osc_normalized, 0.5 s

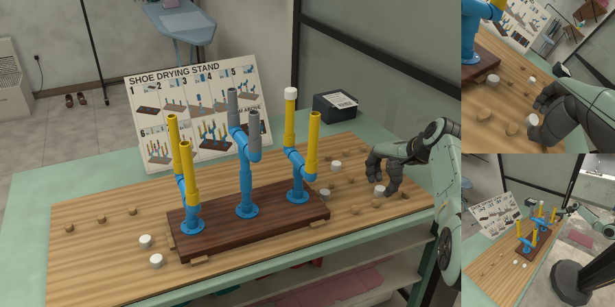R 456 -259 48, 9 -2 -100, 97 -25 9, 38, tips 19 27 148, 31 84 150, 8 84 149, -13 48 79. Base. Camera -80 436 695, 75 -37 -55, -47 -88 -6

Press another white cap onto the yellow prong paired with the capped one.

[-0.003, -0.001, -0.080, 0.000, 0.000, 0.000, 0.65, 0.001, 0.041, -0.006, 0.000, -0.037, 0.001, 0.000, -0.025, -0.006, 0.000, 0.000, 0.000, 0.000, 0.000, 0.000]
